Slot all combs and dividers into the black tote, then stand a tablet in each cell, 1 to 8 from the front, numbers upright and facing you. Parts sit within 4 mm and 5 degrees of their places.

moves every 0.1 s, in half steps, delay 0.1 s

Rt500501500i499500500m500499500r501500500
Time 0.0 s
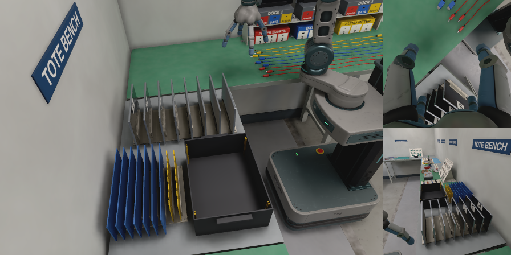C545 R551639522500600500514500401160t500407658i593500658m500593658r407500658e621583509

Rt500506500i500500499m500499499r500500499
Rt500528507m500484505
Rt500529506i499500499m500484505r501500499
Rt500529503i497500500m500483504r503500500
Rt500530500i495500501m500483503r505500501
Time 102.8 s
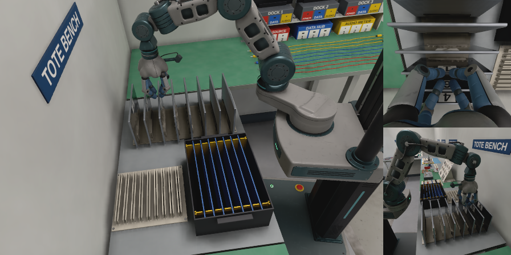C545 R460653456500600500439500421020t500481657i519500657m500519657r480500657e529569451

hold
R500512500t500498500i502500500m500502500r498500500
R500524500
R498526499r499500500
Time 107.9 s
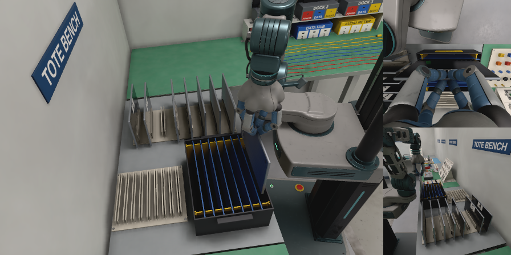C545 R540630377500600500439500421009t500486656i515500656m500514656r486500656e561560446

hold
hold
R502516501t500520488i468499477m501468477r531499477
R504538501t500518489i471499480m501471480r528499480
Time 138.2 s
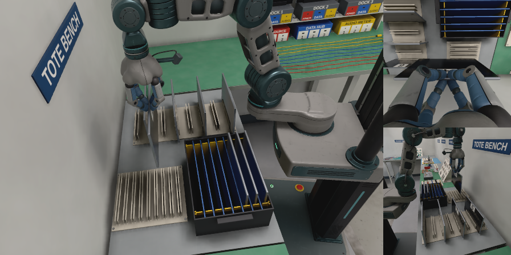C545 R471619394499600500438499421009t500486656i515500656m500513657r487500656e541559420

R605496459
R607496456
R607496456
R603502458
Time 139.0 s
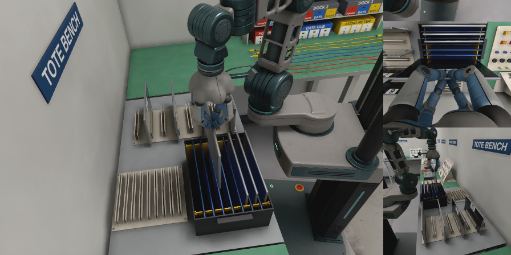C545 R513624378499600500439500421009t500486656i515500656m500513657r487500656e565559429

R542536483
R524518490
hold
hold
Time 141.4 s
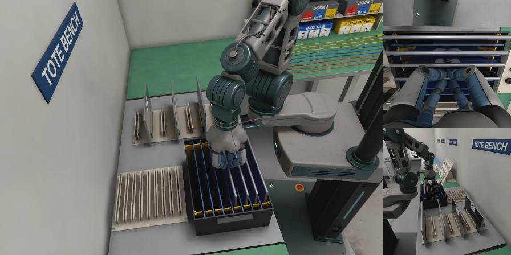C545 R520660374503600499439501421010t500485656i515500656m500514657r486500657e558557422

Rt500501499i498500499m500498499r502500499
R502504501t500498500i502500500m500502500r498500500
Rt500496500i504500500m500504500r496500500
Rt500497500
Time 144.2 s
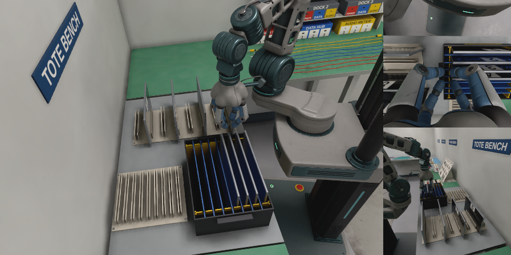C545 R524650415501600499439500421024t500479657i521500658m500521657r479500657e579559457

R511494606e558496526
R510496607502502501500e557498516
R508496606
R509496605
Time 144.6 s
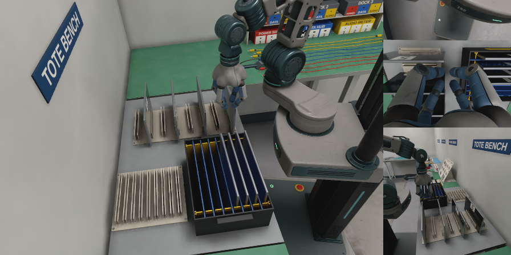C545 R526649437501600499439500421024t500479657i521500658m500521657r479500657e591559461

R509494605502500501500
R507500598
R507510581
R504522557
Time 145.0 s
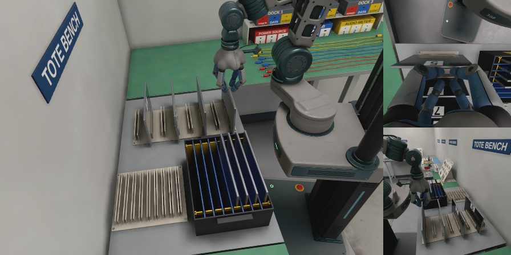C545 R528649459500600499439499421024t500479657i521500658m500521657r479500657e596558459

R501532530
R500538510
R500538503e483496510
R500532500e485496511
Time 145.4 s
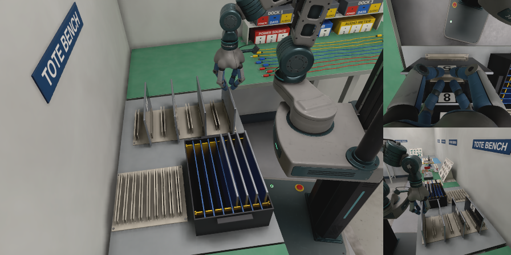C545 R529656465500600500439500421024t500479657i521500658m500521657r479500657e592557460

hold
hold
R498500499
hold
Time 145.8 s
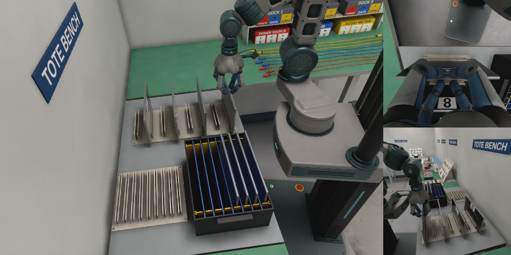C545 R529659465500600500439500421024t500479657i521500658m500521657r479500657e591557460

hold
R500500500
Rt500502500i497500500m500498500r502500500
Rt500505500i495500500m500495500r504500500
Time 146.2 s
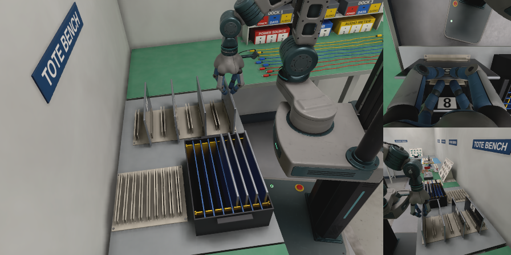C545 R529659465500600500439500421024t500479657i521500658m500521657r479500657e591557460

R501502498i495500500
Rt500505500i495500500m500495500r504500500
R501502498t500501500i497500500m500499500r504500500
Rt500502499i496500498m500496498r503500499
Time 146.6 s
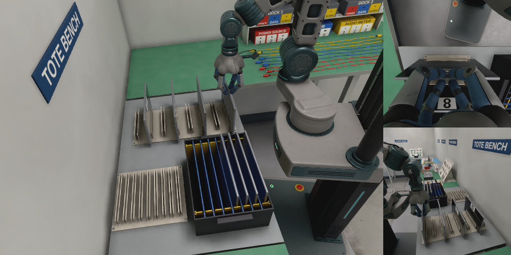C545 R529659464500600500439500421015t500483658i517500658m500517658r482500657e591557460

Rt500512493i481500489m500481489r517500490
Rt500521487i469500478m500469479r530500479
R500500500t500525484i464500473m500464474r535500474
Rt500523485
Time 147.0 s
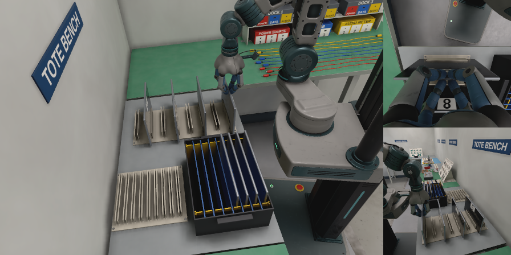C545 R529659464500600500439500421010t500486656i514500656m500514656r485500656e591557460

hold
R500496500t500522486
R500494500
R500474497
R500450493
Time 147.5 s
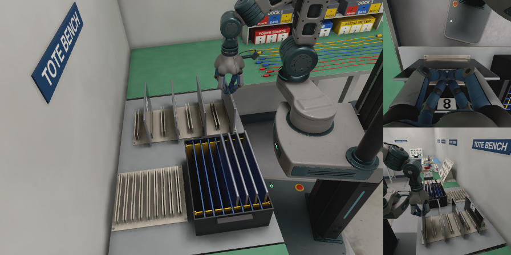C545 R529658464500600500439500421009t500486656i514500656m500514656r486500656e592557460

R495424489
R490406486
R480398483
R472394480e495498504
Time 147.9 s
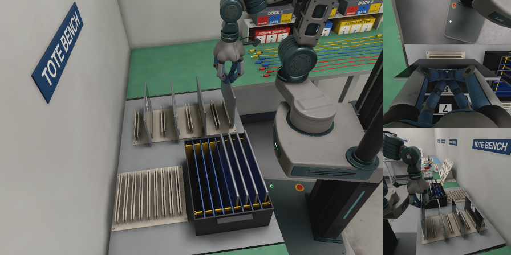C545 R527639462500600500439500421009t500486656i514500656m500514656r486500656e597558460

R468398470e481496506
R470406459
R472430436
R475458411
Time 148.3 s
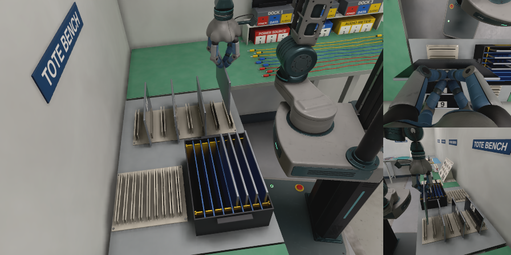C545 R521621452500600500439500421009t500486656i514500656m500514656r486500656e592558461

R481482396
R483494390
R484498388
R485498389
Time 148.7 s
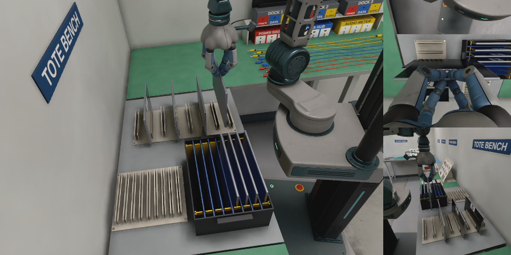C545 R517618430500600501439500421009t500486656i514500656m500514656r486500656e582558459

R484498391
R484498391
R483498390
R484498388
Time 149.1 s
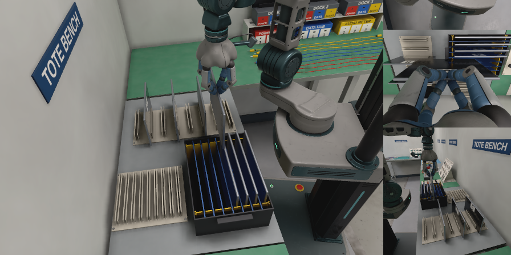C545 R514618406500600501438501421009t500486656i514500656m500514656r486500656e569557451

R485502389
R489506391
R497520404
R505540420
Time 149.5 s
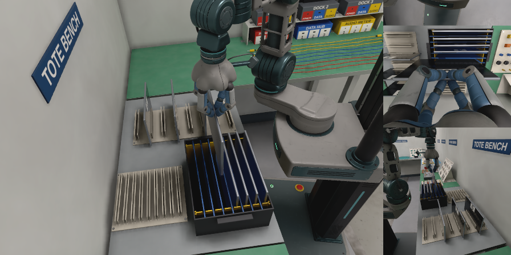C545 R511621383500600501438501421009t500486656i514500656m500514656r486500656e558558438

R513548440
R515544459
R511528478
hold
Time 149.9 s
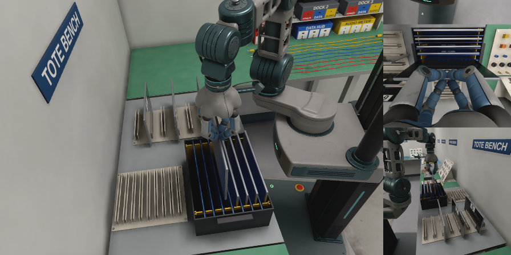C545 R514630374500600501439501421009t500486656i514500656m500514656r486500656e555558432

hold
hold
hold
R502516501498498499500t500520488i467500476m500468476r531500477
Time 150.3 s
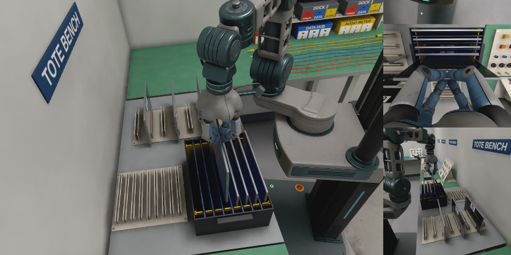C545 R514630374500600500439500421009t500486656i514500656m500514656r486500656e555558433

R502538501497498498500t500518490i470500480m500471480r528500481
R502560501t500516491i473500482m500473482r526500483
R497572500500500497500t500515492i474500483m500474483r524500484
R497578500500500497500t500514492i475500484m500475484r523500485
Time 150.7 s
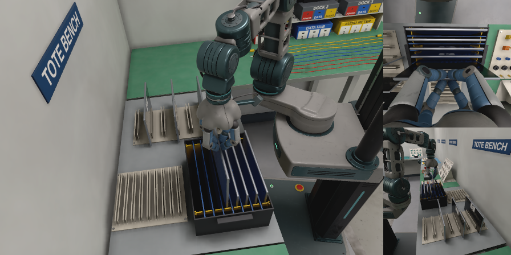C545 R514642374502600499439500421010t500486656i514500656m500514656r486500656e553559431

R497576500500500497500t500513493i476500485m500476485r522500486
R499562502500500497500i477500486m500477486
R497546500r521500487
R498528499
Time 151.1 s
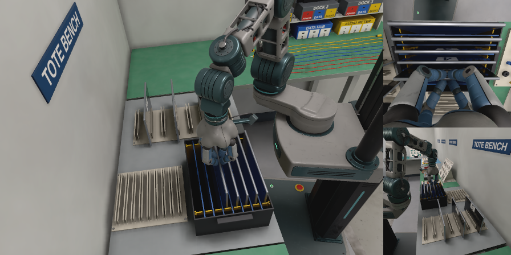C545 R513656373504600499439501421010t500486656i514500656m500514656r486500656e550561427

R500518500i478500486m501478486
R502510501t500512494
R502506501m501478487
R502502501i478500487r520500488
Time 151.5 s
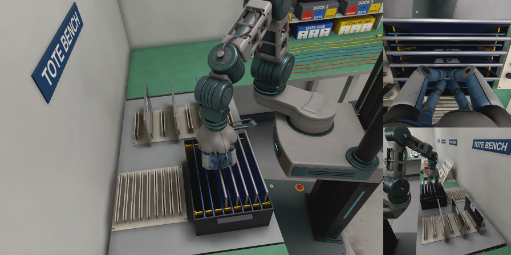C545 R513660374504600499439501421010t500485656i514500656m500514656r486500656e549561426

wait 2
R500502500t500509495i483500490m500483490r515500491
R500504500t500503498i494500497m500494497r505500497
Rt500499500i501500500m500501500r499500500
Rt500497500i503500500m500503500r497500500
Rt500497500i503500500m500503500r497500500
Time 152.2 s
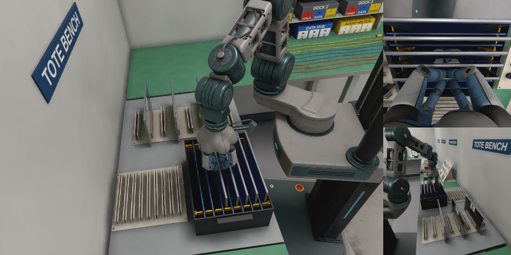C545 R513660373503600499439501421014t500484656i516500657m500516657r484500656e549561426

hold
R502500501
R502496501
R502494501
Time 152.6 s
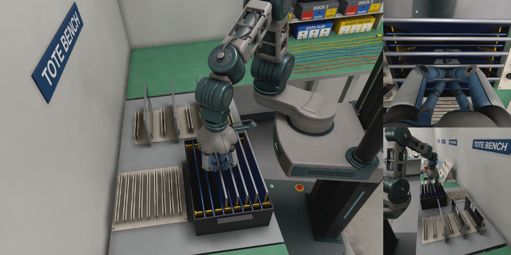C545 R514660374504600499439501421018t500481656i518500657m500519657r481500656e549561426

R503494500
R503494500
R502494501
R502492501r501500500
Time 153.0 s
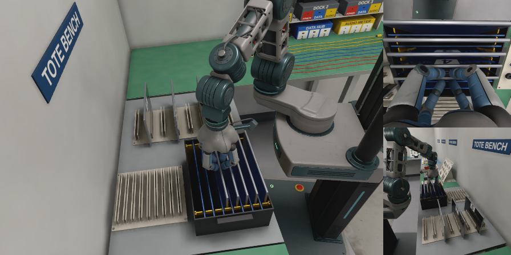C545 R514659374504600499439501421018t500481656i518500657m500519657r481500656e549561427

R502492501
R501490498
R501490498i501500500
R500484500t500499501i502500500m500502500r498500501
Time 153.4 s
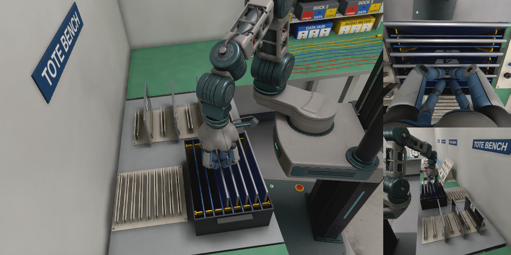C545 R514657374504600499439501421018t500481656i519500657m500519657r482500656e550561427

R498478503t500498501
R487474515t500498501m500502501r497500501
R474476530i501500501
R455484554502500501500
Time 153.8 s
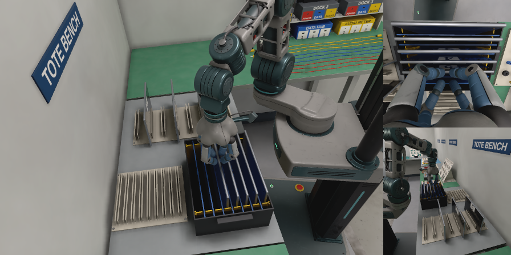C545 R512652377504600499439501421022t500480657i520500657m500521657r480500657e551560430

R439492572t500499500m500501500
R431496583
R430496585
R429496582500502503500
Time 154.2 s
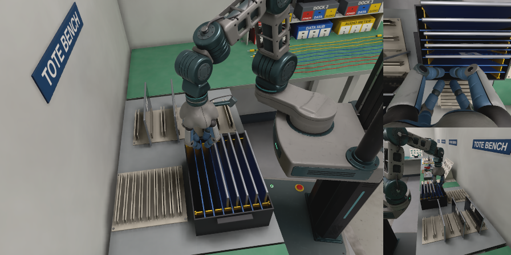C545 R498651393503600499439501420024t500479657i521500658m500521657r479500657e549560435

R428496581e481514523
R429496582
R430496585
R429496582
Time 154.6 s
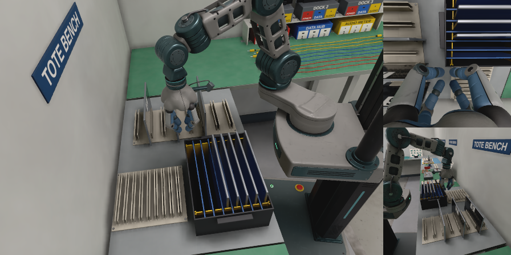C545 R483650411502600499439501421024t500479657i521500658m500522657r479500657e544563440

R429496582500500503500
R429496582502500504500
R429496582
R429496582
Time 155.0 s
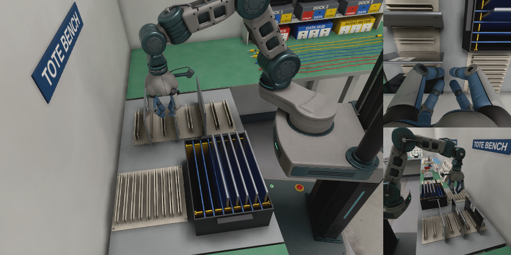C545 R467649428501600499439500421024t500479657i521500658m500522657r479500657e535567444

R429496582
R429496582500500503500
R430498578
R440506570
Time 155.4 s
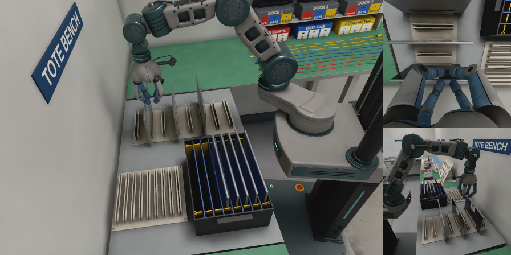C545 R453648446501600499439500421024t500479657i521500658m500522657r479500657e523574448

R453516555
R471528531
R486538512
R496542502
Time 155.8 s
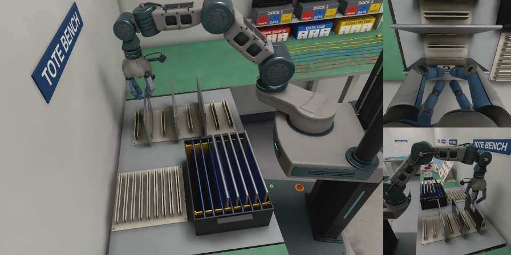C545 R445653454501600499439500421024t500479657i521500658m500522657r479500657e517579451

R500538500
R500522500
hold
hold
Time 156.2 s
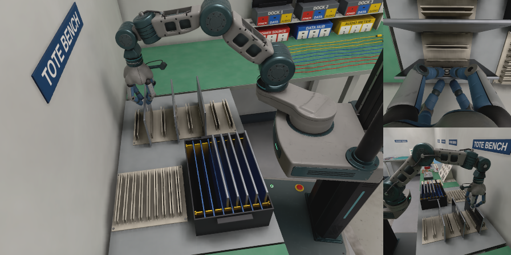C545 R445659454500600500439500421024t500479657i521500658m500522657r479500657e516580451

hold
R501502498t500504500i494500499m500495500r504500500
hold
Rt500504500i494500500r504500500
Rt500504500i498500500m500495500r505500500
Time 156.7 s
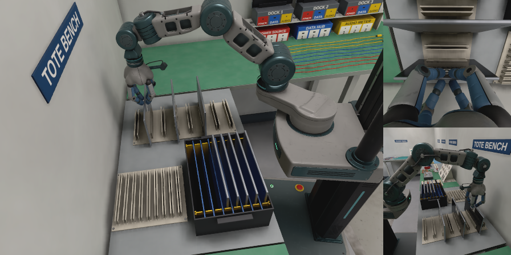C545 R446659454500600500439500421015t500483658i517500658m500517658r483500658e516580451

Rt500505500i501500500m500500499r499500500
Rt500504498i492500496m500492496r507500496
Rt500513492i476500486m500478487r522500487
Rt500521485i465500475m500465476r534500476
Rt500523485i464500473m500463474r536500474
Rm500465474
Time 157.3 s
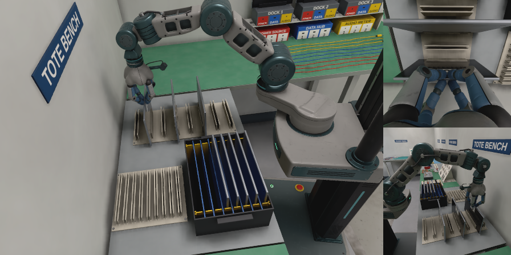C545 R446659454500600500439500421009t500486655i513500656m500515656r485500656e516580451

R500496500502500501500t500521486
R500490500
R502468497
R501444491e510492497
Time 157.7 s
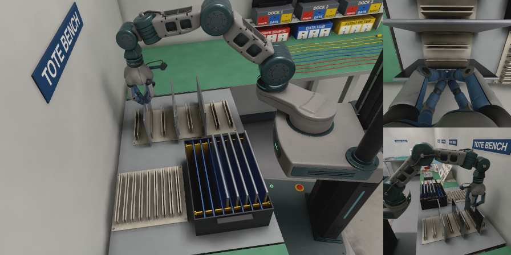C545 R446657454500600500439500421009t500486655i513500656m500515656r485500656e517580451

R503434475
R506434460
R509440433
R509448411
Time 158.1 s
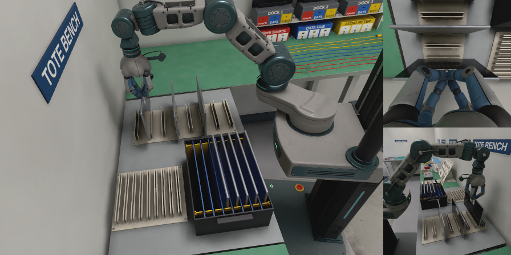C545 R447644446499600500439500421009t500487655i513500656m500515656r485500656e519576447

R512454400
R512454400
R513454402
R515456403
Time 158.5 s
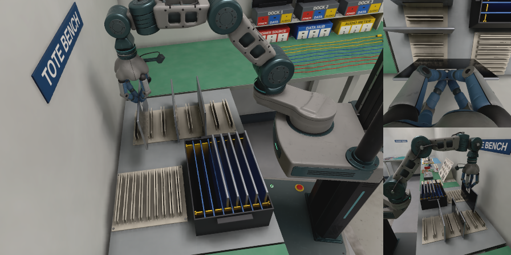C545 R449635424500600500439500421009t500487655i513500656m500515656r485500656e521573436

R527462406
R544468411
R566478421
R580486429e554478499
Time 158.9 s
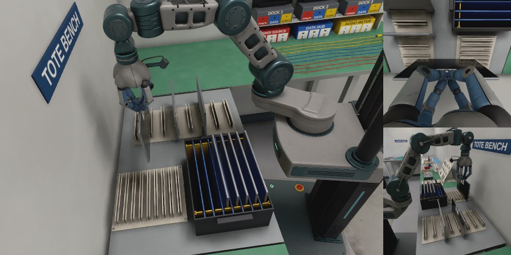C545 R458629405499600500439500421009t500487655i513500656m500515656r485500656e526568429

R587492439e557480509
R591496444
R590498442
R590498439
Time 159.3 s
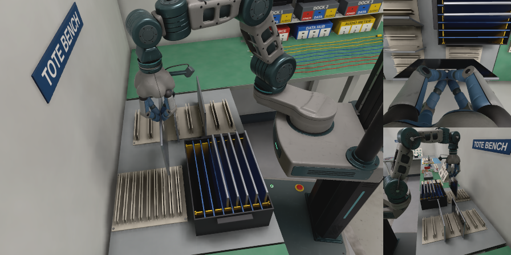C545 R477628392499600501439500421009t500487655i513500656m500515656r485500656e539564430

R592496440
R592496443
R590498442
R585500443
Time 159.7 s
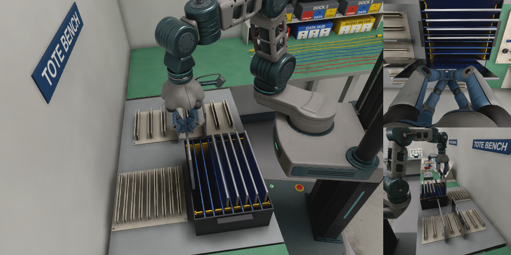C545 R496628380499600500439500421009t500487655i513500656m500515656r485500656e548560430

R568506455t500520487i465501474m500465473r534501474
R548510470
R525506486
hold
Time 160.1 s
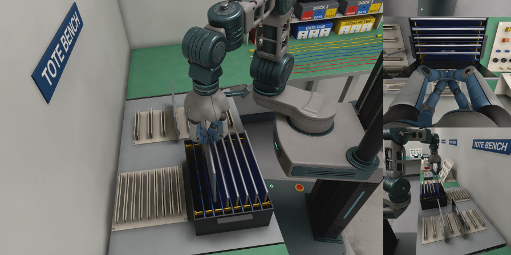C545 R507630373499600500439500421009t500487655i513500656m500515656r485500656e551559429

R500498500
hold
hold
hold
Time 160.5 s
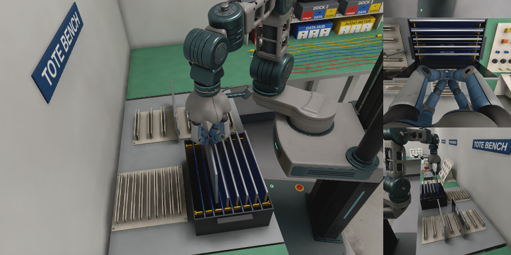C545 R507630373500600500439500421009t500487655i513500656m500515656r485500656e551559429

R502506501497500500500t500517489i469501478m500468477r531501478
R504520501t500515491i472501481m500471480r528501481
R504538501497498500500t500514492i474501483m500473482r526501483
R500556500498498499500t500513492i475501484m500474483r525501484
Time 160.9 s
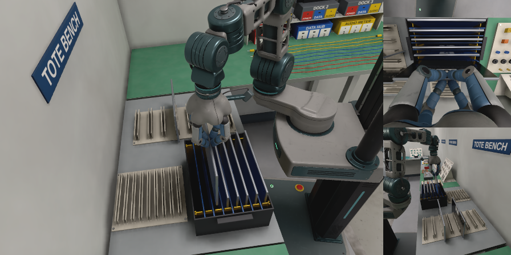C545 R508635373500600499439499421010t500486655i513500656m500515656r485500656e552559430

R496576499500500497500t500513493i476501485m500475484r524501485
R496588499501500496500t500512494i477501486m500476485r523501486
R496580499501500496500i477502486r523502486
R497560500500500497500t500512494i477502487r522502487
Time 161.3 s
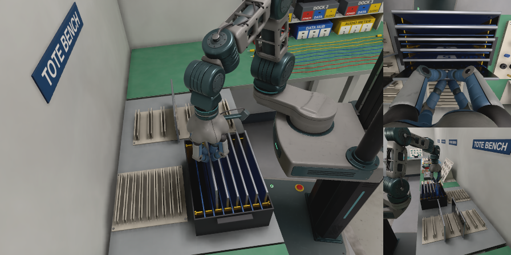C545 R507653372503600499439501420010t500486656i514500656m500515656r485500656e547562426

R499536502i478502487m500477486r522502487
R502520501i478502487r522502487
R500512500t500511494i478502487r522502487
R500508500i478502487r522502487
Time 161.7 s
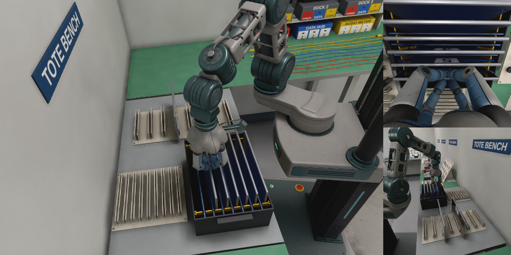C545 R507659372503600499439501420010t500486656i514500657m500515657r485500656e546563424

Ri478502487r522502487
R502498501i478502487r522502487
Ri478502487r522502487
Ri478502487r522502487
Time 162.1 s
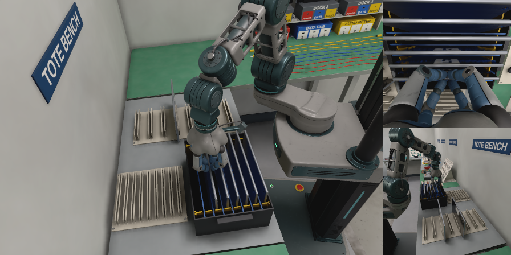C545 R507660372503600499439501421010t500486656i514500657m500515657r485500656e546563424

Ri478502487r522502487
Ri478502487r522502487
R500500500t500509495i482501490m500482489r518501490
Rt500503499i493501497m500493497r507501497
R502502501t500499500i501500500m500501500r499500500
Rt500497500i503500500m500503500r497500500
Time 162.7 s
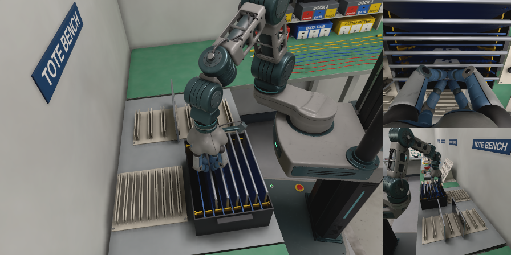C545 R507660372503600499439501421012t500485656i514500657m500516657r484500657e546563424

Rt500497500i503500500m500503500r497500500
hold
hold
hold
